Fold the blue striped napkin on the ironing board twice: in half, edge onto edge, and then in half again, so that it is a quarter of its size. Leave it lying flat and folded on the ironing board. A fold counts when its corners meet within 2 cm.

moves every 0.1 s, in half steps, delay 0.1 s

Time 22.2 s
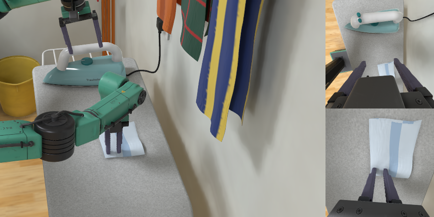C538 R478766533500600500597500522019e450694467 L453715591517598504596482522080e379691606

R501426488
R502412475500500500527
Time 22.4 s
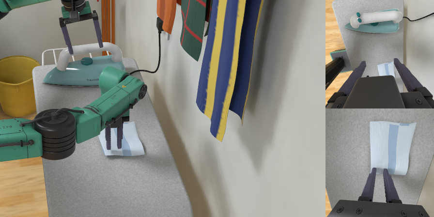C538 R479760533500600500597500522025e450692467 L453715591517598504596482522080e379691606

R504412457
R510422439500500500514
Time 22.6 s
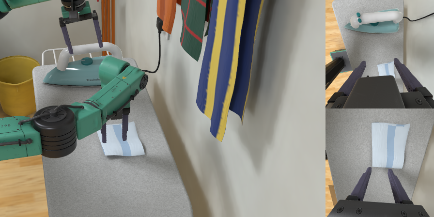C538 R479748528500600500598500522046e452685461 L453715591517598504596482522080e379691606

R514436425
R517446417499500502513
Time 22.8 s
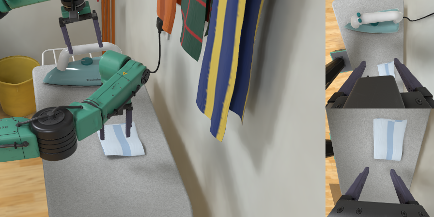C538 R481742523501600500598499522060e452684458 L453715591517598504596482522080e379691606

R517456410499500502500
R518464408499500502507
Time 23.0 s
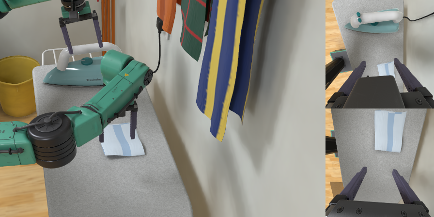C538 R483737514500600500598500522073e453681450 L453715590517598504596482522080e379691606

R515476423
R509484443
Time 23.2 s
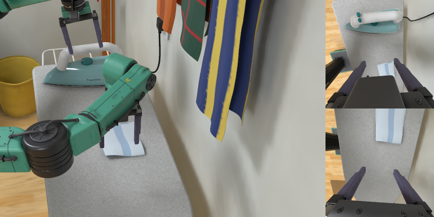C538 R485734505500600500598500522080e452680442 L453715590517598504596482522080e379691606

R504492469
hold
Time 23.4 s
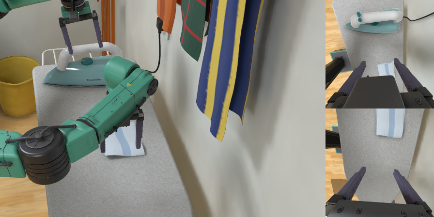C538 R485732500500600500598500522080e451679437 L453715590517598504596482522080e379691606

hold
hold
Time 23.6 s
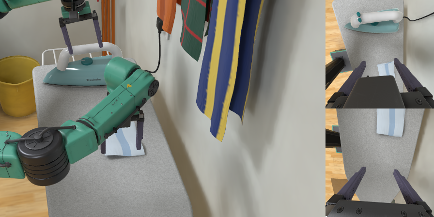C538 R486732500500600500597500522080e451679437 L453715590517598504596482522080e379691606

hold
hold
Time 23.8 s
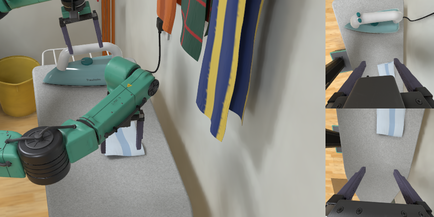C538 R486732500500600500597500522080e451679437 L453715591517598504596482522080e379691606

hold
hold
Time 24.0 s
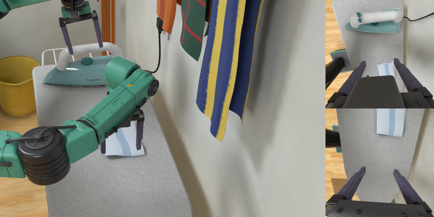C538 R486732500500600500598500522080e451679437 L453715590517598504596482522080e379691606

hold
hold
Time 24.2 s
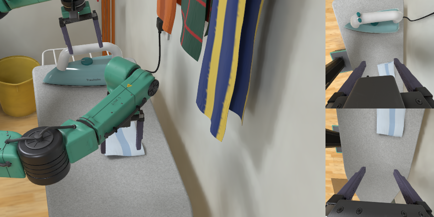C538 R486732500500600500598500522080e451679437 L453715590517598504596482522080e379691606

hold
hold
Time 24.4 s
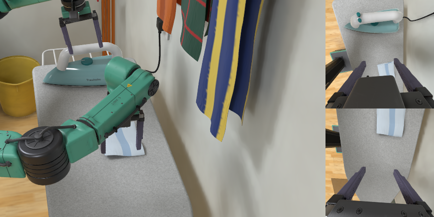C538 R486732500500600500598500522080e451679437 L453715590517598504596482522080e379691606

done
